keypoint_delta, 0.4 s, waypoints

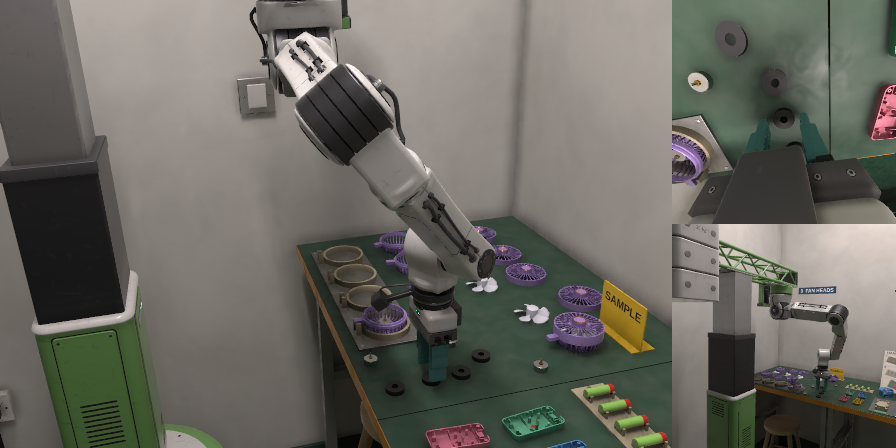R 136 639 914, 0 100 0, 23 0 -97, 43. Base. Camera 672, -2 38 93, 100 4 0

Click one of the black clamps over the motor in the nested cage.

R501518500504499478493500524 B500500500
